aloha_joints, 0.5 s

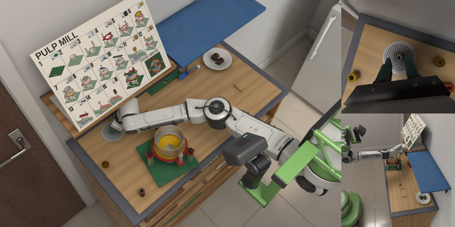R joints 0 83 -104 52 81 -53 -150, 1051 282 56, 36 20 -91, 48 -88 -1, 36. Torso joints 404. Base. Camera 341 601 1359, 39 -36 -85, -68 -74 0
[-0.007, 1.451, -1.813, 0.914, 1.410, -0.920, -2.617, 0.38, 0.404, 0.000, 0.000, 0.000]

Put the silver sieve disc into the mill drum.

[-0.060, 1.415, -1.794, 0.793, 1.432, -0.894, -2.701, 0.38, 0.404, 0.000, 0.000, 0.000]
